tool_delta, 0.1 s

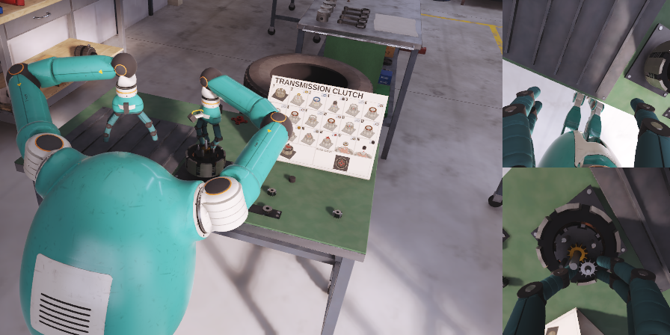R -76 843 1347, 0 100 0, -67 0 75, 28, tips 0 -22 145, 12 23 146, -12 24 147. L -317 778 1248, 1 100 0, 99 -1 11, 126, tips 0 75 145, 12 -74 146, -12 -74 146. Base. Camera 945, 5 57 82, 100 -8 0

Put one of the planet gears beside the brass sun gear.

R500499496500500500501t500498500i500500500m500500500 L500500500t500501500i500500500m500500500 B500500500
